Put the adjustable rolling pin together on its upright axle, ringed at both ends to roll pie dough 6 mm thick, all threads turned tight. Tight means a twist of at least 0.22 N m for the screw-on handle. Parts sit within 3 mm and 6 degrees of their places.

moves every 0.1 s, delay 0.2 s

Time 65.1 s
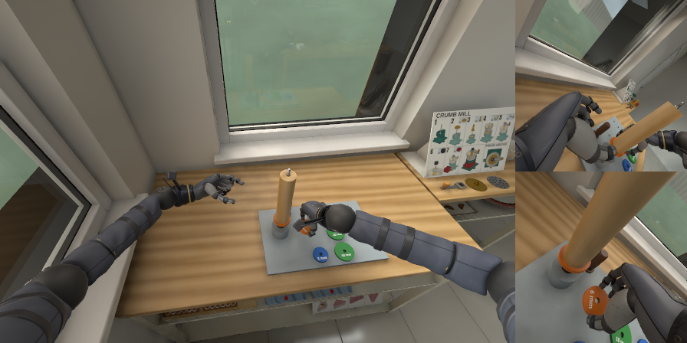C545 R542661347499600501477499597034t515511624i515576626m506544571r490540563l479540557e613600277 L481636361595517472471501404043t515493624i515414625m506456574r490460566l479461560e407611278

R496448505
R496448504500499499500e502479514
R496449504500498499500
R496449505
R495448505499499500500
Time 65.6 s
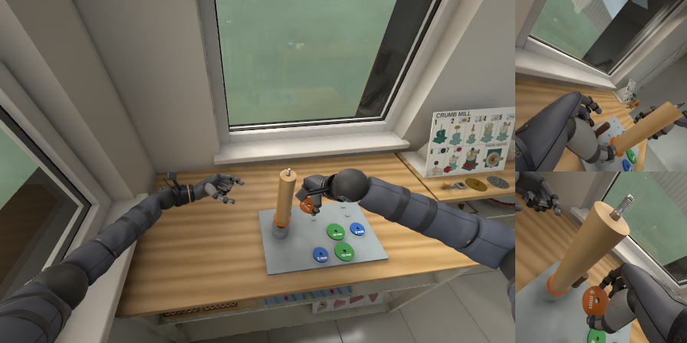C545 R540633350500600501475499597034t515511624i515576626m506544571r490540563l479540557e616590283 L481636361595517472471501404043t515493624i515414625m506456574r490460566l479461560e407611277

R495448504
R494449504500499500500
R492450504500498500500
R482454501e486480522
R471462497499498500500
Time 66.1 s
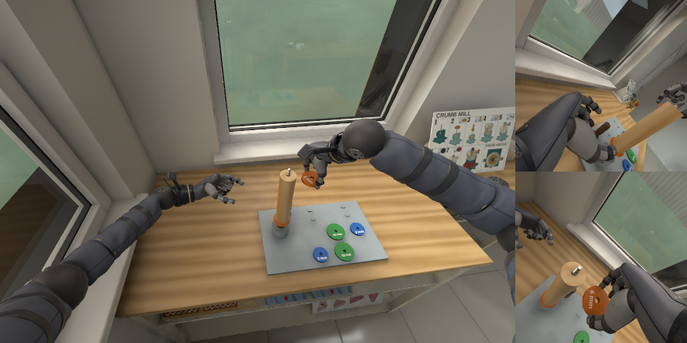C545 R537605352500600500473500596034t515511624i515576626m506544571r490540563l479540557e613580291 L481636361595517472471501404043t515493624i515414625m506456574r490460566l479461560e407611277

R464474495499497500500
R463486494500497500500
R476500496
R491509498500499500500
R499509499
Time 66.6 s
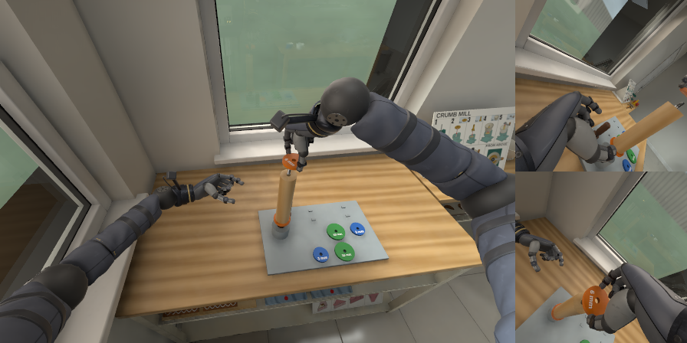C545 R521589350500600500468500595034t515511624i515576626m506544571r490540563l479540557e602572304 L482636361595517472471501404043t515493624i515414625m506456574r490460566l479461560e407611277

hold
hold
R500500500
R500501500
R501504500
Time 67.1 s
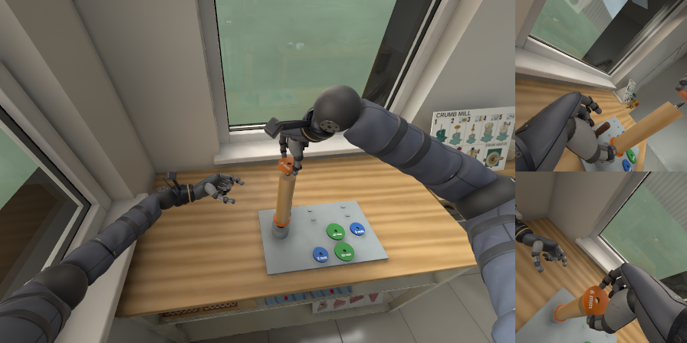C545 R520592350500600500468500595034t515511624i515576626m506544571r490540563l479540557e600574304 L481635361594517472471501404043t515493624i515414625m506456574r490460566l479461560e406611277

R501508500
R500509500
R499508500
R499509500
R500510500
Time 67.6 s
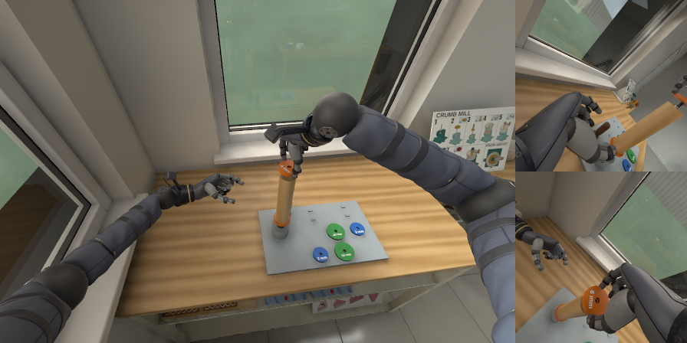C545 R520596350500600499468501595034t515511624i515576626m506544571r490540563l479540557e600575303 L481635361594517472471501404043t515493624i515414625m506456574r490460566l479461560e406611277

R501509500
R500508500
R500505500
hold
R500500499
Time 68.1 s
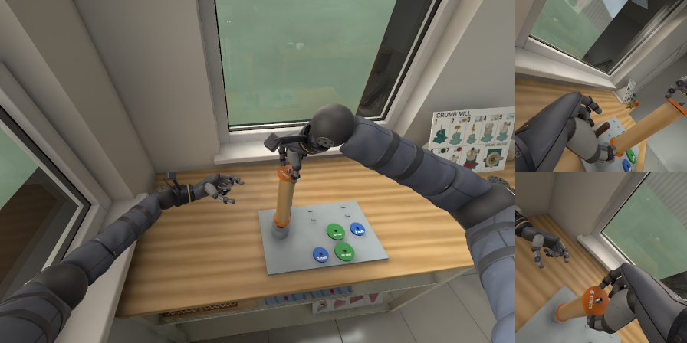C545 R520601350500600500468501595034t515511624i515576626m506544571r490540563l479540557e601578302 L481635361594517472471501404043t515493624i515414625m506456574r490460566l479461560e406611277

hold
Rt501503500i500497499
R500500500t500501500i500499500
R500500500500501500500t500499500i500501500
Rt500498500i500502500
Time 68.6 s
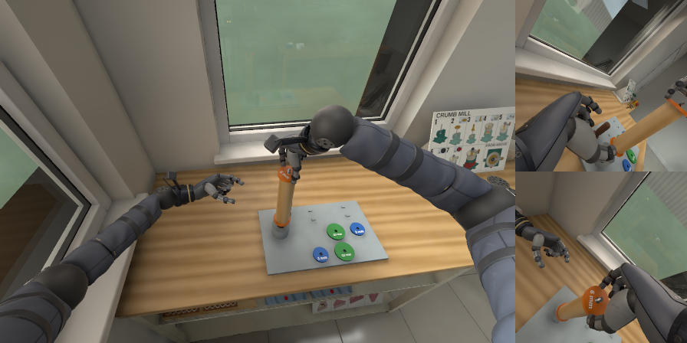C545 R520601350500600500468500595034t515511624i515576625m506544571r490540563l479540557e601578302 L481635361595517472471501404043t515493624i515414625m506456574r490460566l479461560e406611277

R500499500t500497500i500503500
R500491500500499500500t500496500i500504500
R502481501500498500500t500497500i500507500m500500501r500500501l500500501
R512490506500493500500t500501500m500500502r500500502l500500502
R525510512500487500500m500500503
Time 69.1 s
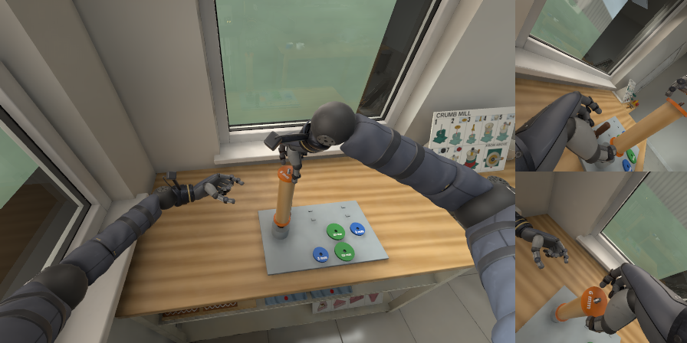C545 R520598350500600500468500595040t515507624i515581626m506544571r490540563l479540557e601577302 L481635361595517472471501404043t515493624i515414625m506456574r490460566l479461560e406611277

R530527515500484500500r500500502
R528535516500483501500l500500501
R518541515500482501500e513510484
R507544514500482500500
R498547514501482500500
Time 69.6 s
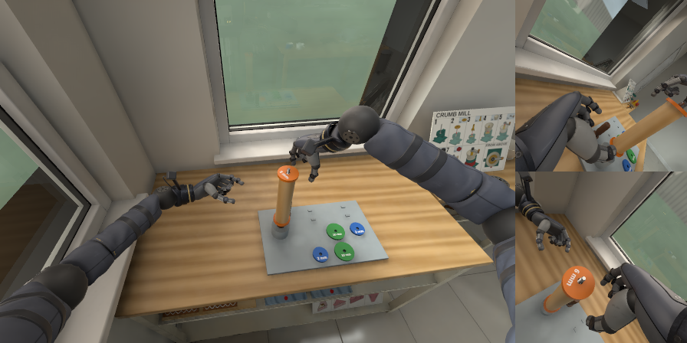C545 R532608357500600499444501583041t515508624i515585626m506544574r490540566l478539559e609579295 L481635361594517472471500404043t515493624i515414625m506456574r490460566l479461560e406611277

R493549514501482500500
R492549514501482500500
R491549513500482500500
R492547511500484500500
R494543509501487500500
